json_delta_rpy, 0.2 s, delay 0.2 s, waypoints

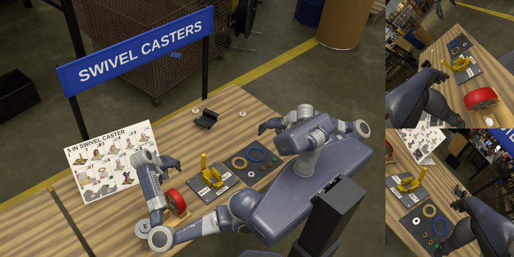R 335 -239 263, 0 1 -100, 97 26 0, 96, tips 15 -12 123, 21 106 124, 4 106 125, -13 107 122, -28 104 102. L 476 250 235, 0 0 -100, -10 100 0, 96, tips 15 12 123, 21 -106 124, 4 -106 125, -13 -107 122, -28 -104 102. Base. Camera -302 731 1472, 55 -43 -72, -63 -78 -1

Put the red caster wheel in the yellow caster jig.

{"right": {"position": {"x": 2.6, "y": 4.6, "z": 0.1}, "rotation": {"roll": -0.2, "pitch": 0.2, "yaw": 0.0}}, "left": {"position": {"x": 2.6, "y": 4.4, "z": -2.7}, "rotation": {"roll": -0.2, "pitch": 0.2, "yaw": 0.0}}}
